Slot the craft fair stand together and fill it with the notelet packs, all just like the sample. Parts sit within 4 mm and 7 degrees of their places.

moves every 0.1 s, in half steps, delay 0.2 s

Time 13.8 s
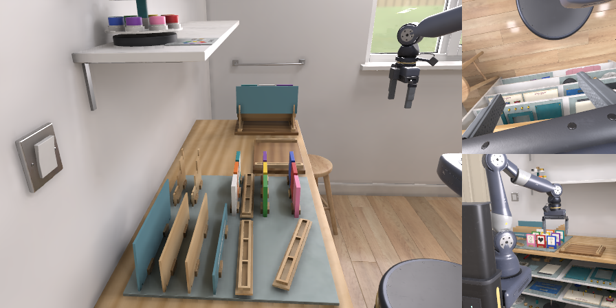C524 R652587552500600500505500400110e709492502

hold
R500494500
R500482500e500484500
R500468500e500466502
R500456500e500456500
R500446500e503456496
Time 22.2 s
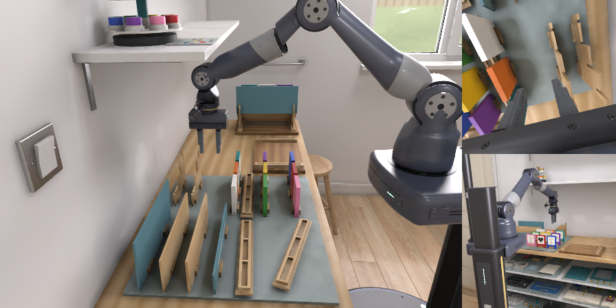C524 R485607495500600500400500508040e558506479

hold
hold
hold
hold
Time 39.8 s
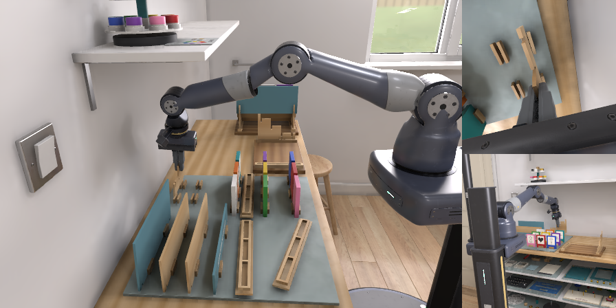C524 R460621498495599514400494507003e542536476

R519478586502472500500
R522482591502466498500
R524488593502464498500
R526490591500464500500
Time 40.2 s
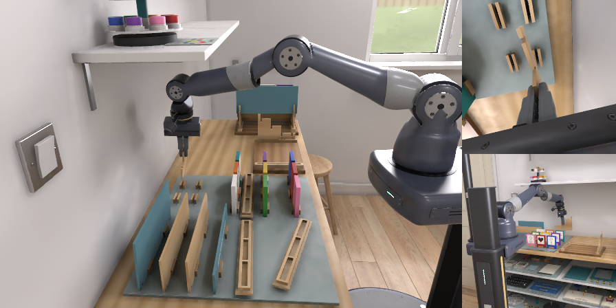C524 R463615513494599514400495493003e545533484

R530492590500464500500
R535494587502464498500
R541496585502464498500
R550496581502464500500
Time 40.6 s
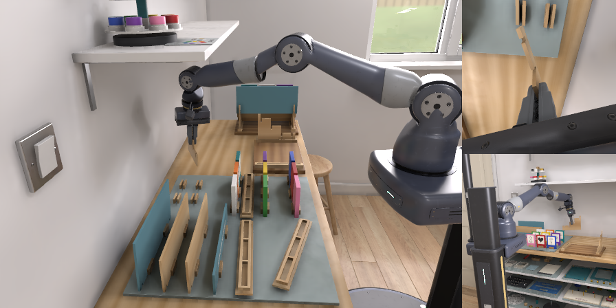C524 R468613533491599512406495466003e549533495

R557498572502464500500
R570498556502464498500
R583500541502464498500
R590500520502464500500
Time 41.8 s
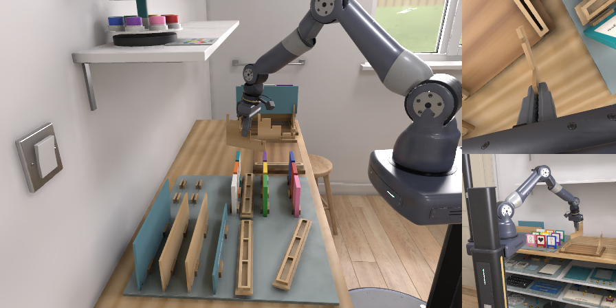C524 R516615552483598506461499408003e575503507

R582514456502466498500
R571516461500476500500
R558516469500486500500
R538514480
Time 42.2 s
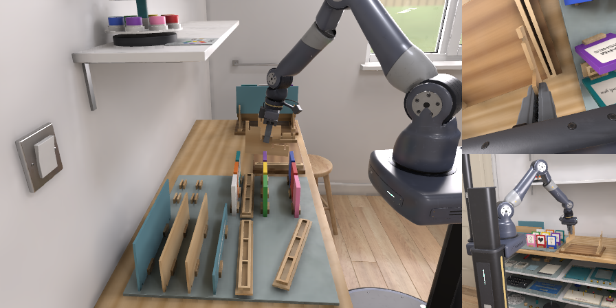C524 R535619543482598503486500401003e583495505

R518510489
hold
hold
hold
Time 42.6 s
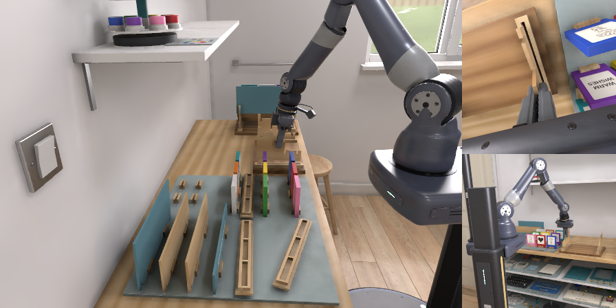C524 R543622538482598502492500400003e586493505

hold
hold
R500500498
R498500498500498500500
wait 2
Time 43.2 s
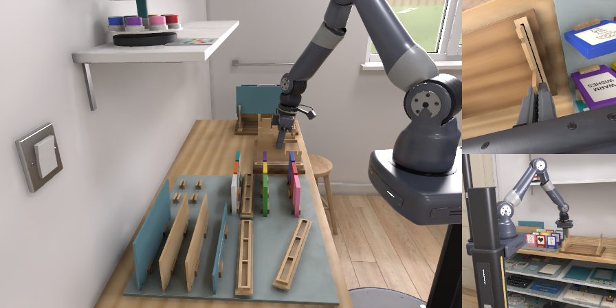C524 R544622538482598502492500400003e586493505

hold
R502502500
R502506500500502502500
R502508500
R500508500
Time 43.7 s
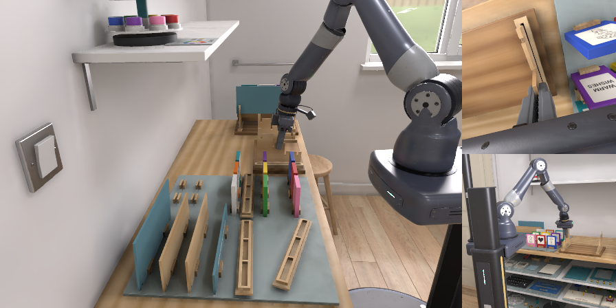C524 R543623538482598501493500400003e586493505

R500506500
R500504498
R501500496
R501500494
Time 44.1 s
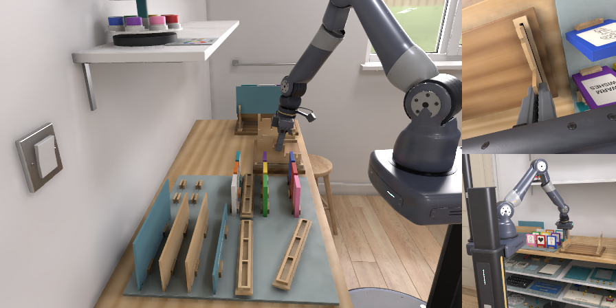C524 R543624538481598501492500400003e585494506

hold
R504502499
R508504501
R506506501
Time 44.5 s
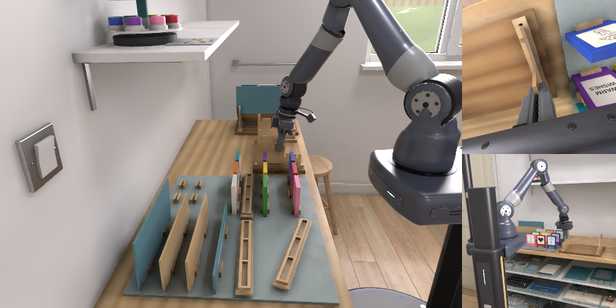C524 R543625538481598502492500400003e585494506

R502508500498500498500
R500510500499500496500
R498510500501500494500
R498512500501500496500
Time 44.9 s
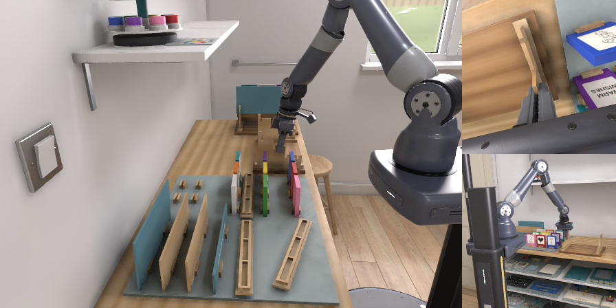C524 R544626538482598501492499400003e585495507

R500512500500500498500
R500512500500500498500
R502512498
R502510498
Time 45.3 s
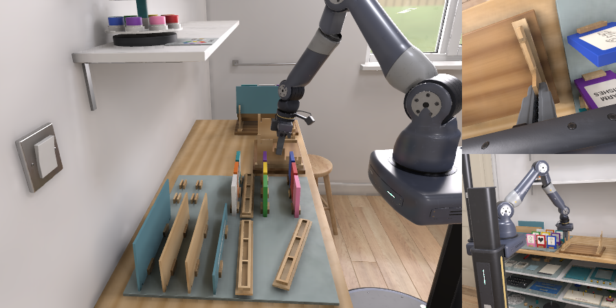C524 R543628538485599501492500400003e583497508

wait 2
R502504498
R500502500500500500510
R500502500500500500509
R500500500
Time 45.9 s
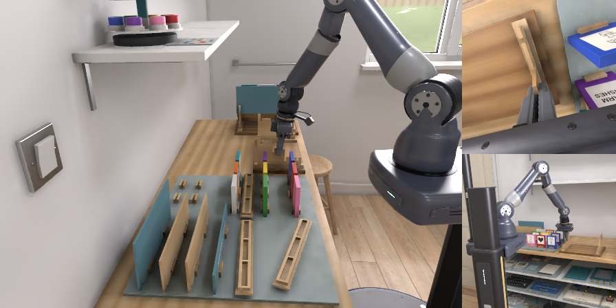C524 R543629538486599501492500400003e582497508

hold
hold
hold
R502486500
R502474500
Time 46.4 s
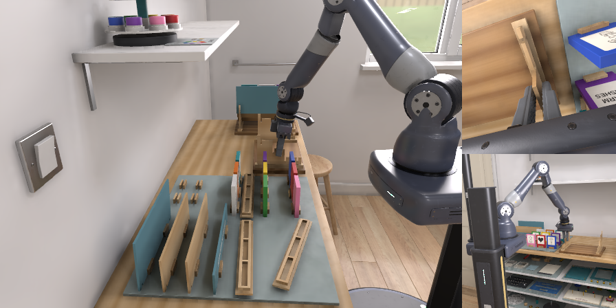C524 R543629538486599501492500400012e582498508

R500464498
R500460498
R501460494
R502464486498500500538
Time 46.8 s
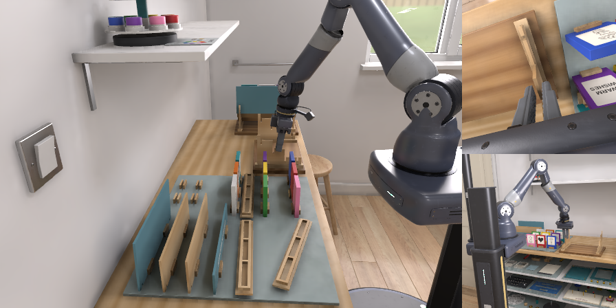C524 R543623538485599501492500400012e584495506

R499468467498496500500
R498472447500490498500
R497474427500480498500
R498476413500474498500
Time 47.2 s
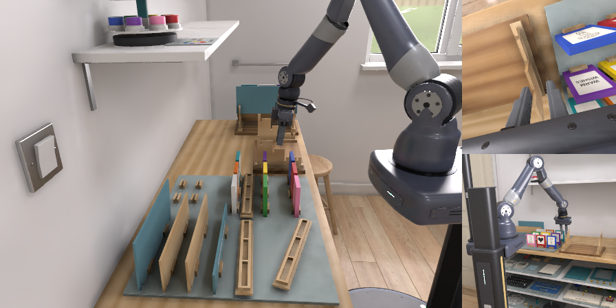C524 R543615533486599500494499400028e587489501

R497480406501470496500
R497484404501468496500
R499486407499468496500
R498488409498468498500
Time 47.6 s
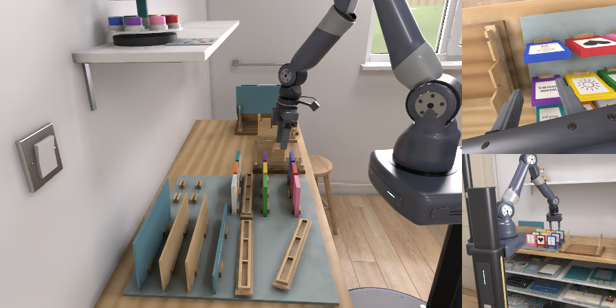C524 R543611514488599499514500401050e589483490

R497492406500468498500
R496494408501470496500
R497496406501468496500
R498500409500468498500
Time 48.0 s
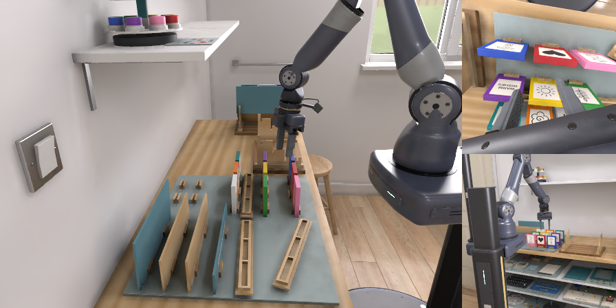C524 R542609494491600497537500407050e589479479

R498506409500470498500
R496510408500470498500
R497514406500468498500
R496520408500468498500
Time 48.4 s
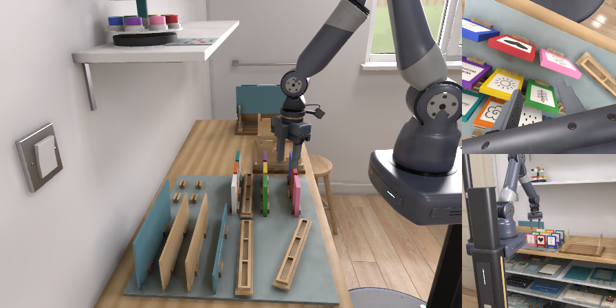C524 R542609473495600496558500419050e588478469

R498528409502468498500
R496534408502470498500
R496542408502470498500
R496548408500468498500
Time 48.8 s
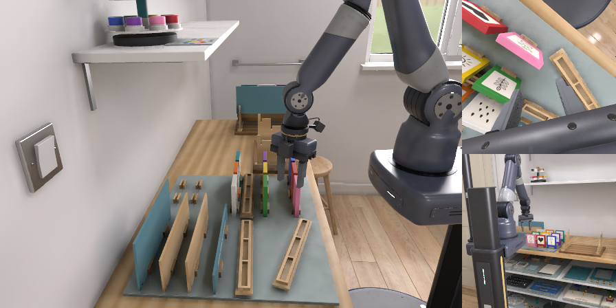C524 R541614453497600497576501435050e583480459

R496550408500468498500
R498550413502472498500
R498548425502478500500
R497540441500486500500
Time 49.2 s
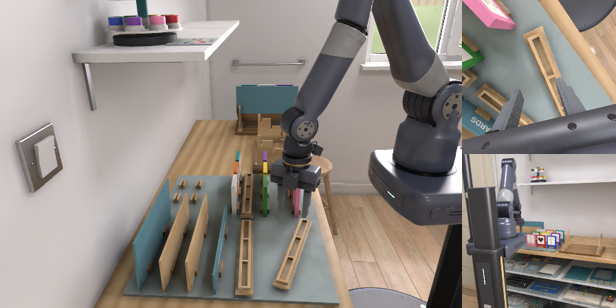C524 R541625433499600499589500454050e574488446

R500528464
R501518482
R501508494
R500502500
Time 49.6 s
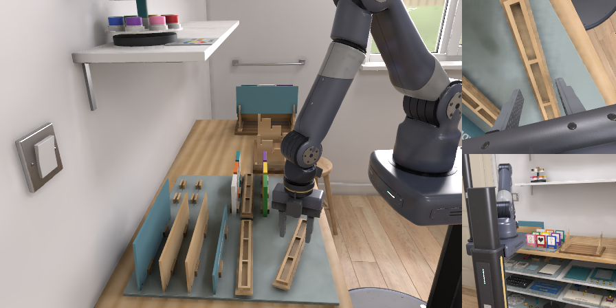C524 R541633421500600500593500462050e569495435

hold
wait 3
R502498502
R503498505
hold
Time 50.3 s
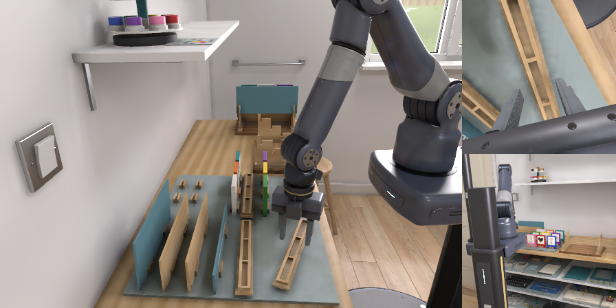C524 R540634421499600500592500462050e568496434

hold
hold
R500516498
R500532498498500500500
R500534500
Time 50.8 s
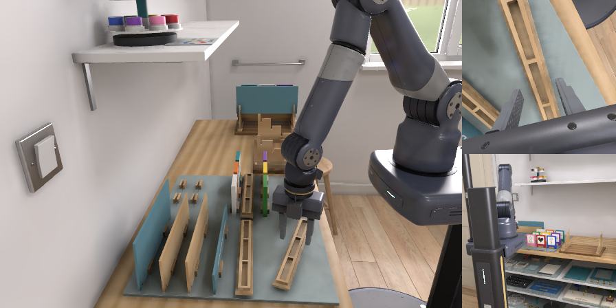C524 R541634421499600500592500462050e568496434

R502526502
R502518500
R500514500
hold
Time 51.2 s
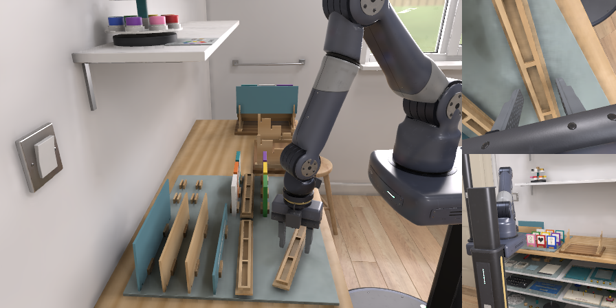C524 R540641421500600499592500462050e564501432

hold
R502498502500500500477
hold
hold
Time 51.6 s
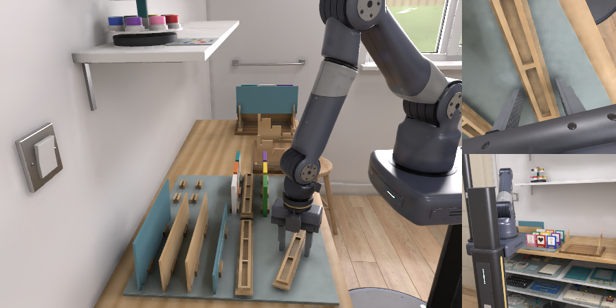C524 R540643421500600499592500462050e563503432

hold
hold
hold
R502484500
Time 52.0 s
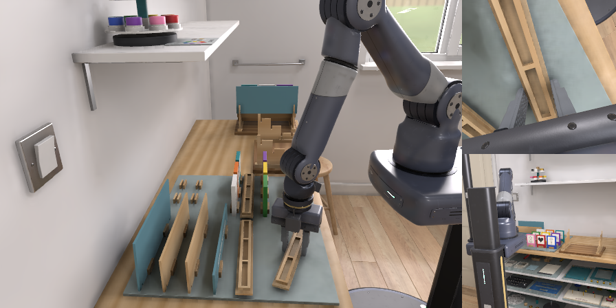C524 R540643421500600499592500462036e563503432

R502466500
R502450500
R502438502
R502430502
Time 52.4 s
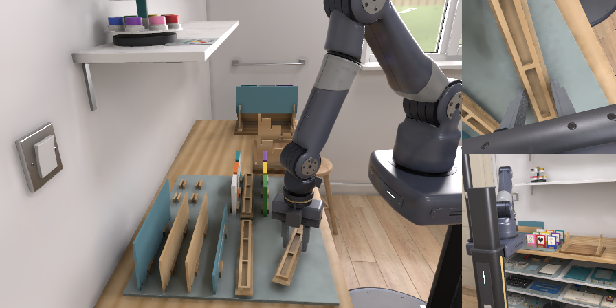C524 R540638421500600499592500462036e565500433

R502426502
R501430506
R503434517
R506446539500498500500
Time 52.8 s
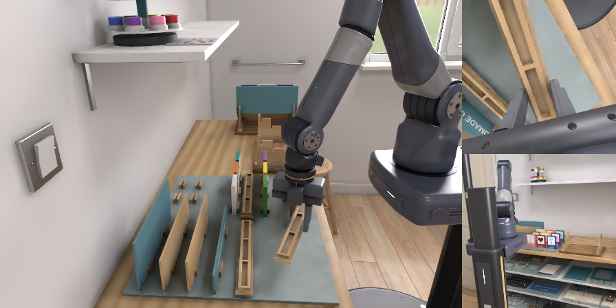C524 R540623421500600499592500462036e574490437

R508458562
R511472585500496500500
R515482600500494500500
R515494608500494500500
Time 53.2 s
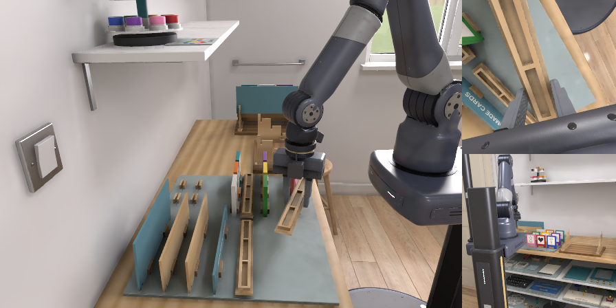C524 R542612431500600498593500463036e583482444

R515502610502494500500
R515506610502492500500
R515508610502492500500
R515508608502492500500
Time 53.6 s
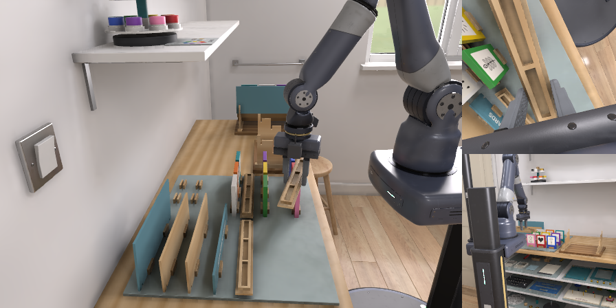C524 R544611454500600498595500468036e586479456

R515506608502494500500
R515504608502494500500
R515500610502492498500
R513500607502492498500
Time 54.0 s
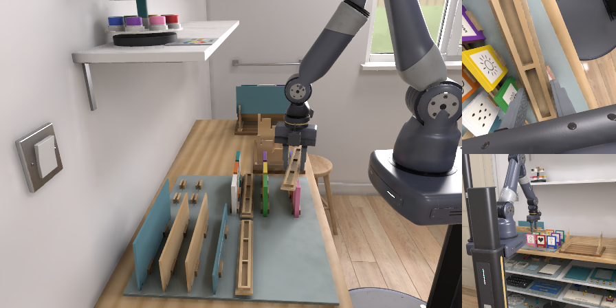C524 R547612478499600498596500473036e586479468

R513500609502492500500
R515500612500494500500
R513498609500494500500
R513494609502492500500
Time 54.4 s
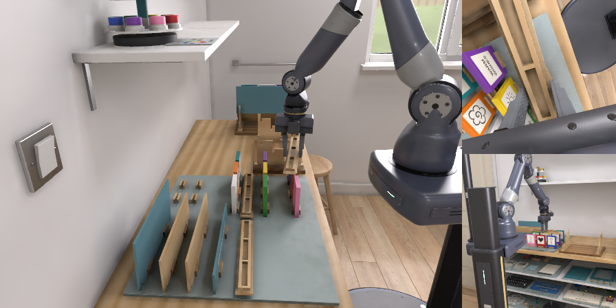C524 R550612501500600499598500479036e588481481

R513488609502492500500
R513484607502494500500
R513484607502494500500
R515488610502492500500
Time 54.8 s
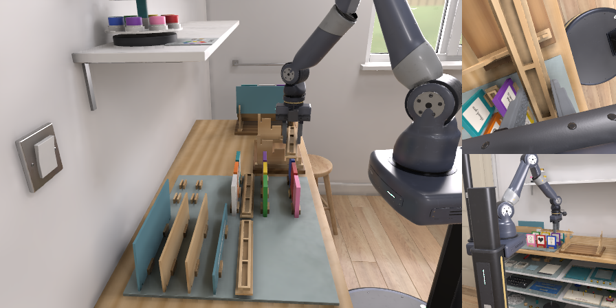C524 R553611525499600498599500484036e590483492

R514496605500492500500
R514508603500494500500
R514520601502494500500
R512538591502494500500
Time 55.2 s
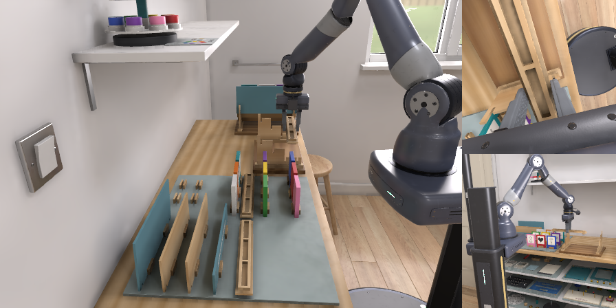C524 R555609548499600498599501489036e593488503

R509554572
R505562543
R503562521
R501548504
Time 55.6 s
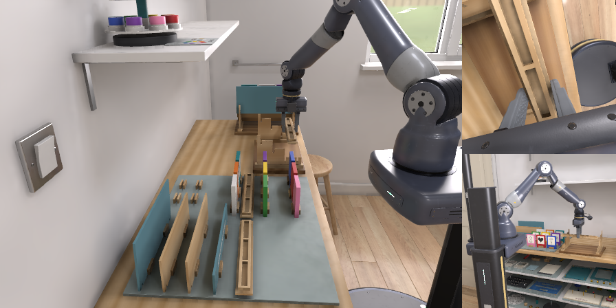C524 R557619567499600498600501492036e592499517

R502532500
R500514498
hold
hold
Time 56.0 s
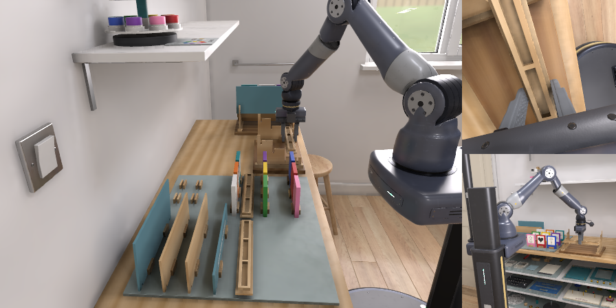C524 R558628568499600499600501492036e589506522

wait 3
R501498496
R501498494
R501498496
hold
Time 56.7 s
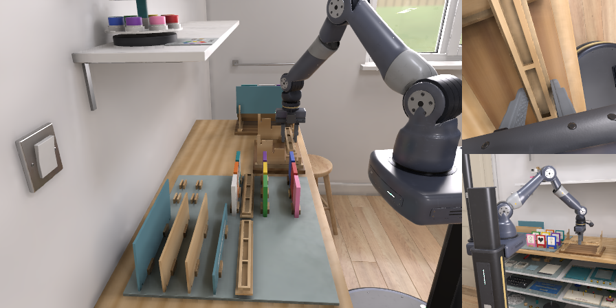C524 R558628568499600499600501492036e589506522

hold
R500500500
R500504502
R502508502
R502510500
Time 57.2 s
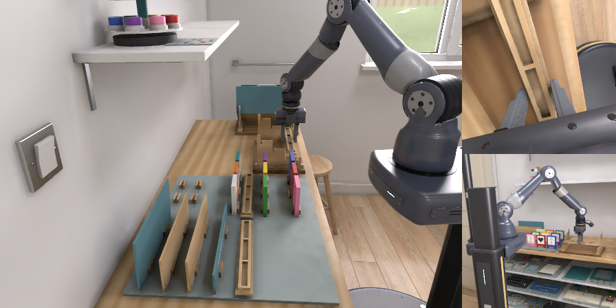C524 R557628568499600499600501492036e589506522

R500508500
R500506498
R500506498
hold
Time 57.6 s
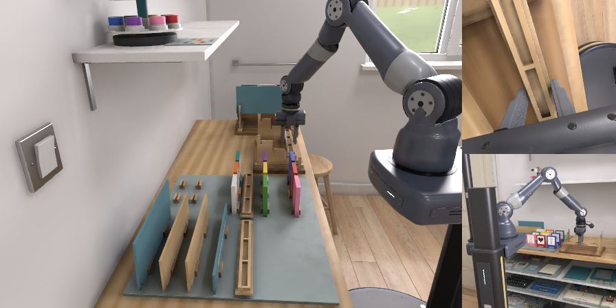C524 R557631568499600499600501492036e589508523

hold
hold
R502500498500500500510
R502500498500500500509
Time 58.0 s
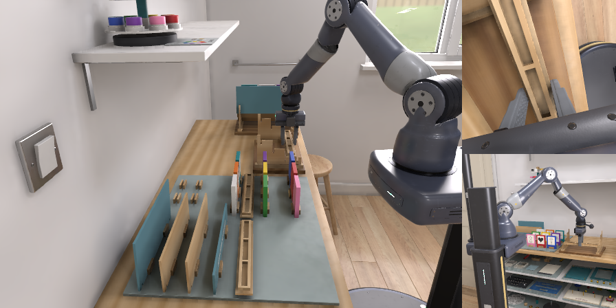C524 R557631568499600499600501492036e588508523

hold
hold
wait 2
R500476500
R500456498
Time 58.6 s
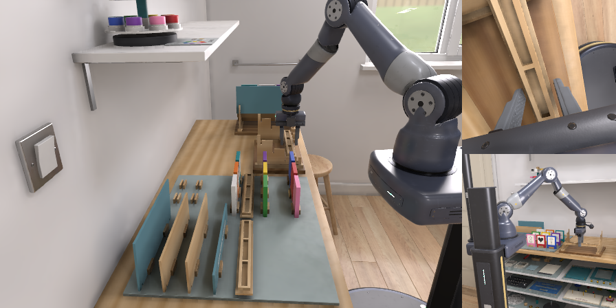C524 R558632568499600499600501492045e588508523

R499448494
R496450485500500500506
R489456466
R482460445
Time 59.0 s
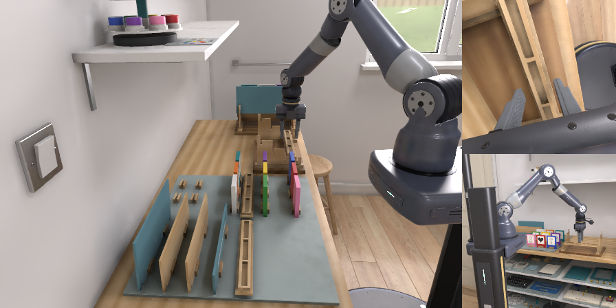C524 R557623568499600499600501492046e590504521

R477464428
R473466413
R470472406
R469474404500498500500
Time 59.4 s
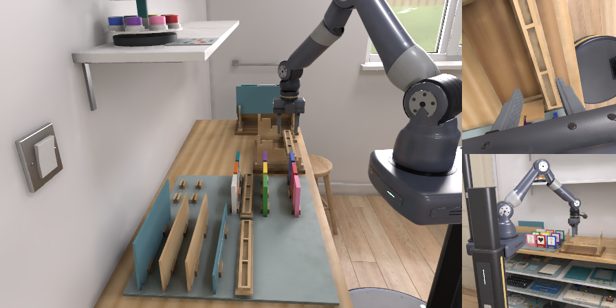C524 R553615555499600499600501492051e590495512

R470480406
R470482406
R470486406
R469488404
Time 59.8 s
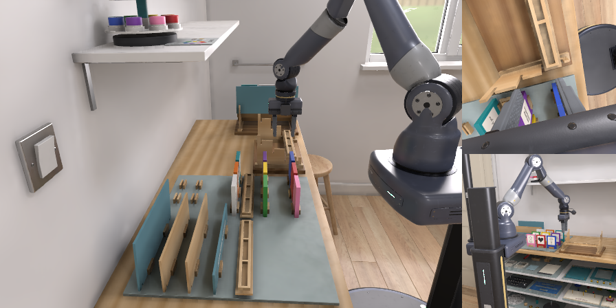C524 R547610534500600500600500493051e589488499

R470490406
R470492408
R470496408
R470498408
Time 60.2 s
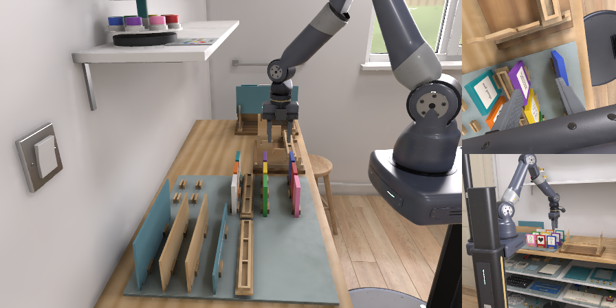C524 R540607513500600500600500493051e587483487

R470500406
R471502404
R470504406498498500500
R470508406
